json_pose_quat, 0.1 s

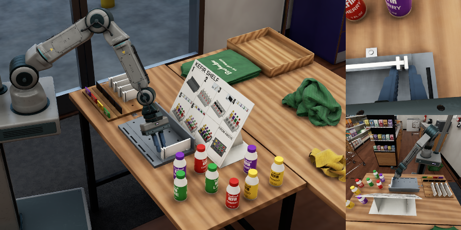R 558 -310 43, 15 -47 -87, -96 -29 -1, 15. Base. Camera 175 -2008 1438, 20 79 -58, 97 -25 0
{"arm": {"position": [0.558, -0.310, 0.043], "rotation": [0.150, 0.776, -0.577, 0.208], "gripper": 0.015}, "base": [0.000, 0.000, 0.000]}

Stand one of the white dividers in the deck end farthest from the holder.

{"arm": {"position": [0.558, -0.310, 0.042], "rotation": [0.147, 0.777, -0.577, 0.202], "gripper": 0.030}}
